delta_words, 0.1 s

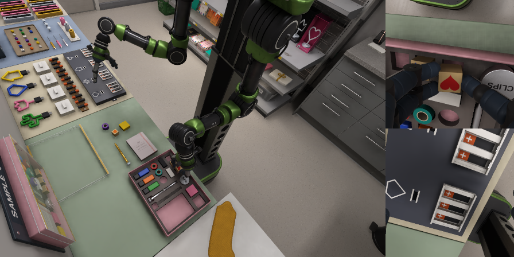R -342 772 869, 0 100 0, 45 0 89, 126, tips 0 -75 146, 12 74 147, -12 74 147. L 76 833 387, -12 98 16, 60 20 -77, 19, tips 0 19 145, 12 -18 147, -12 -17 147. Base. Camera 1730, 13 80 58, 99 -16 0

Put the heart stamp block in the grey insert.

R right 0t500500500i500500500m500500500 L down 12 tipaway 0 close 14t500491497i500507497m500507497 B500500500
